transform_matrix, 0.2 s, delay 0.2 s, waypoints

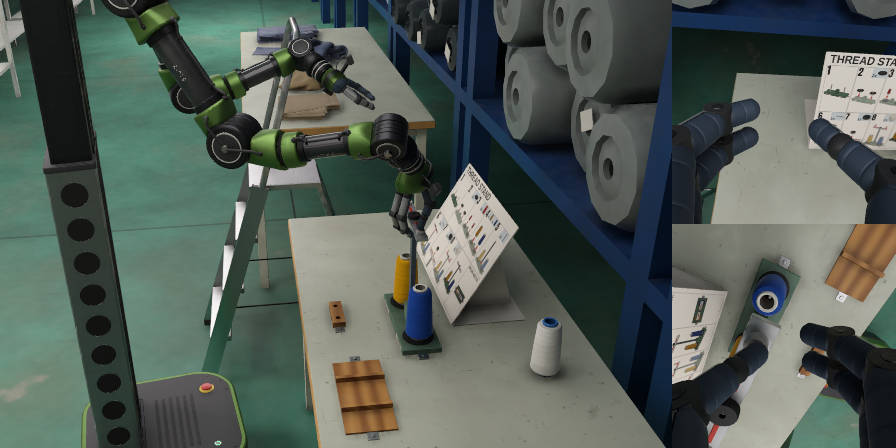R 606 -484 1061, 1 -1 -100, -93 -36 0, 23, tips 0 -20 145, 12 20 147, -12 20 147. L 696 113 1164, 80 -18 -57, -22 -98 0, 36, tips 0 27 146, 12 -26 146, -12 -26 147. Base. Camera 44 -1885 1802, 24 87 -44, 96 -27 -2
right matrix: 0.360 -0.933 0.005 0.606 -0.933 -0.360 -0.007 -0.484 0.009 -0.002 -1.000 1.061; gripper: 0.023; thumb: 0.000 -0.020 0.145; index: 0.012 0.020 0.147; middle: -0.012 0.020 0.147
left matrix: 0.558 -0.219 0.801 0.696 -0.121 -0.976 -0.183 0.113 0.821 0.005 -0.571 1.164; gripper: 0.036; thumb: 0.000 0.027 0.146; index: 0.012 -0.026 0.146; middle: -0.012 -0.026 0.147
base: 0.000 0.000 0.000

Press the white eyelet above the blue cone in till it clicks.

right matrix: 0.361 -0.933 0.003 0.604 -0.933 -0.361 -0.007 -0.486 0.007 -0.001 -1.000 1.044; gripper: 0.025; thumb: 0.000 -0.022 0.146
left matrix: 0.558 -0.219 0.800 0.696 -0.120 -0.976 -0.183 0.113 0.821 0.006 -0.571 1.164; thumb: 0.000 0.027 0.145
base: 0.000 0.000 -0.001
